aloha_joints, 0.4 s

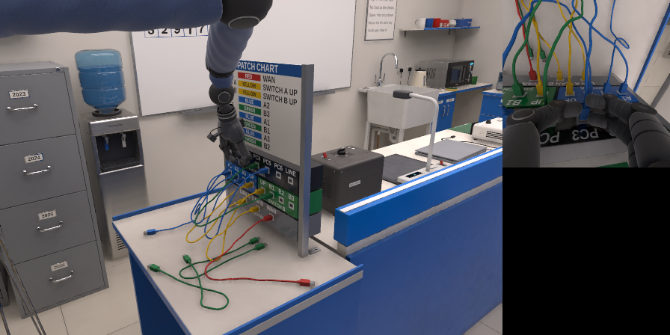R joints 94 27 -112 97 -55 -13 71, 860 -43 1044, 30 15 -94, 2 99 17, 6, tips 0 -18 161, 15 8 160, -15 13 160. Torso joints 906. Base. Camera 182 -1051 1464, 55 76 -34, 80 -59 -2
[1.640, 0.475, -1.950, 1.693, -0.962, -0.218, 1.231, 0.04, 0.000, -0.018, 0.161, 0.015, 0.008, 0.160, -0.015, 0.013, 0.160, 0.906, 0.000, 0.000, 0.000]

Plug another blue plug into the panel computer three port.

[1.644, 0.465, -1.960, 1.661, -0.947, -0.206, 1.214, 0.00, 0.000, 0.004, 0.146, 0.015, -0.009, 0.150, -0.015, -0.003, 0.151, 0.906, 0.000, 0.000, 0.000]
